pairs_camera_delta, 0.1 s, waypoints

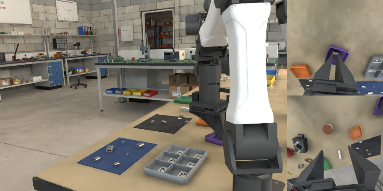R 286 -76 882, 6 97 23, -65 21 -73, 75. L 224 109 693, 5 98 22, -66 19 -72, 13. Camera 280, -5 -98 -21

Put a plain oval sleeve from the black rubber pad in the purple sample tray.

L: position x=+0 y=+3 z=+0 grip=+4
